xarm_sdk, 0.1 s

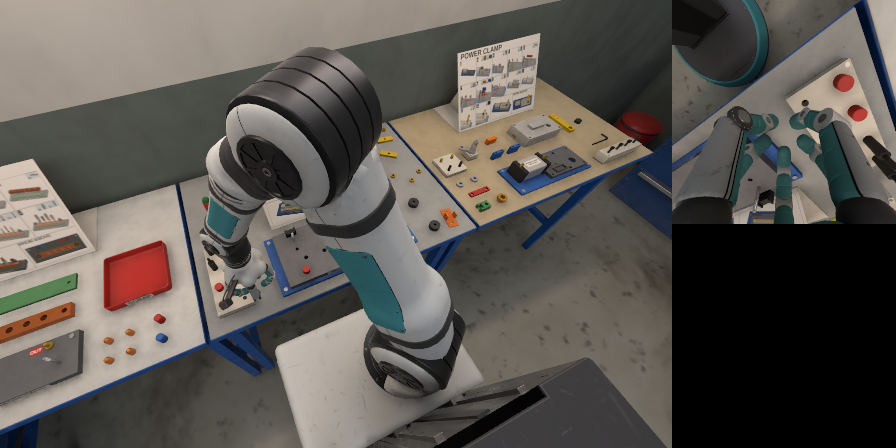R 385 234 81, 0 -1 -100, 100 4 0, 33, tips 0 -24 146, 23 -7 146, 14 20 147, -15 20 146, -24 -7 147. Base. Head -23 55. Camera 7 160 825, 52 -23 -82, -40 -92 0
arm.set_servo_cartesian([385.0, 234.1, 81.1, -180.0, 0.5, 92.0])
arm.set_gripper_position(178)
arm.move_thumb(0.0, -24.2, 146.2)
arm.move_index(23.2, -7.4, 146.3)
arm.move_middle(14.4, 20.0, 146.6)
arm.move_ring(-14.7, 20.0, 146.2)
arm.move_little(-23.6, -7.3, 146.7)
base.move(0.0, 0.0, 0.0)
head.move(-23.4, 55.4)

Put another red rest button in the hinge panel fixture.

arm.set_servo_cartesian([384.2, 289.5, 77.1, -180.0, 0.0, 91.8])
arm.set_gripper_position(180)
arm.move_thumb(0.0, -23.7, 146.0)
arm.move_index(23.7, -7.8, 146.7)
arm.move_middle(14.3, 20.1, 146.9)
arm.move_ring(-14.5, 20.0, 146.2)
arm.move_little(-23.5, -7.2, 146.8)
base.move(-0.2, -0.2, 0.0)
